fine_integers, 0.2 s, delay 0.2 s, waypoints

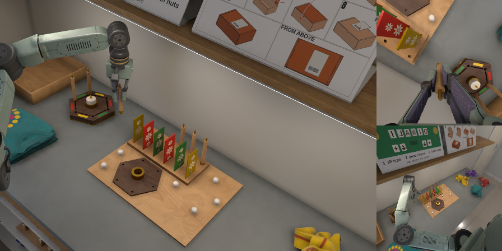R 765 47 161, 0 0 -100, -55 84 0, 11. Base. Camera -28 -775 1025, 63 41 -66, 61 -79 9
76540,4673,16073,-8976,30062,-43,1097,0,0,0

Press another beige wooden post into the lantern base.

72672,14298,15672,-8995,30117,20,14,-67,18,1
